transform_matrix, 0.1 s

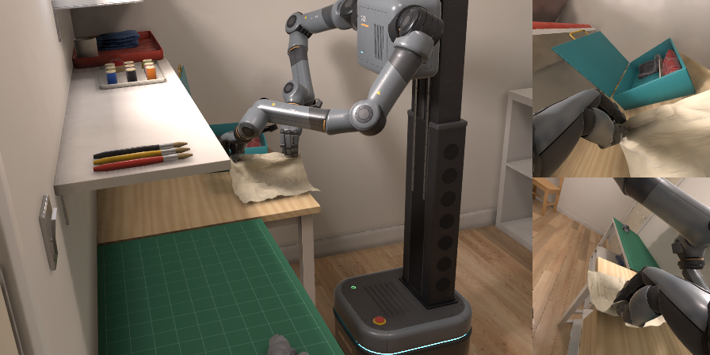R 380 -83 874, 6 10 -99, 48 87 12, 0, tips 14 46 120, 24 55 124, 6 57 124, -13 51 121. L 593 -84 882, 9 -24 -97, -36 90 -26, 0, tips 16 -46 121, 24 -56 124, 6 -54 124, -13 -51 121. Base. Camera 957 1779 1581, -23 -90 -38, -96 27 -6
right matrix: -0.874 0.483 0.062 0.380 0.486 0.868 0.102 -0.083 -0.004 0.119 -0.993 0.874; gripper: 0.000; thumb: 0.014 0.046 0.120; index: 0.024 0.055 0.124; middle: 0.006 0.057 0.124; ring: -0.013 0.051 0.121
left matrix: -0.930 -0.358 0.086 0.593 -0.368 0.898 -0.241 -0.084 0.010 -0.256 -0.967 0.882; gripper: 0.000; thumb: 0.016 -0.046 0.121; index: 0.024 -0.056 0.124; middle: 0.006 -0.054 0.124; ring: -0.013 -0.051 0.121
base: 0.000 0.000 0.000

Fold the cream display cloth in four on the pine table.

right matrix: -0.868 0.493 0.062 0.377 0.497 0.862 0.102 -0.097 -0.003 0.119 -0.993 0.861; thumb: 0.019 0.063 0.113; index: 0.023 0.042 0.119; middle: 0.006 0.050 0.121
left matrix: -0.929 -0.359 0.089 0.594 -0.370 0.897 -0.241 -0.098 0.007 -0.257 -0.966 0.871; thumb: 0.020 -0.063 0.113; index: 0.023 -0.042 0.118; middle: 0.006 -0.049 0.121
